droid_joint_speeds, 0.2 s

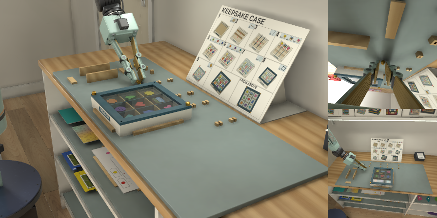R joints 61 42 129 -103 44 -11, 156 -700 41, -46 -56 -69, 77 -64 1, 21. Torso joints 48. Base. Camera -1074 -1293 546, 84 33 -43, 37 -93 0

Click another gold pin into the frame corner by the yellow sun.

[-0.21, 0.26, 0.07, -0.14, 0.65, 0.45, 0.88, 0.000, 0.000, 0.000, 0.00]
